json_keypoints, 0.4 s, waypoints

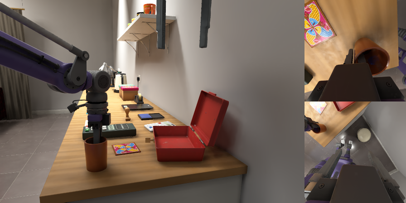R 365 -193 370, 0 0 -100, 0 -100 0, 80. L 423 108 33, -3 -2 -100, -87 -50 3, 13. Camera -37 -350 323, 86 48 -18, 49 -87 1
{"right": {"points": [365.2, -193.1, 490.1, 365.3, -143.1, 370.1, 365.3, -243.1, 370.1]}, "left": {"points": [426.3, 109.6, 153.1, 408.7, 99.6, 33.7, 437.0, 115.9, 32.7]}}

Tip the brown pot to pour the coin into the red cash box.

{"right": {"points": [366.0, -192.8, 490.2, 366.0, -142.8, 370.2, 366.0, -242.8, 370.2]}, "left": {"points": [425.7, 109.5, 146.5, 413.7, 103.0, 26.9, 431.1, 112.9, 26.3]}}
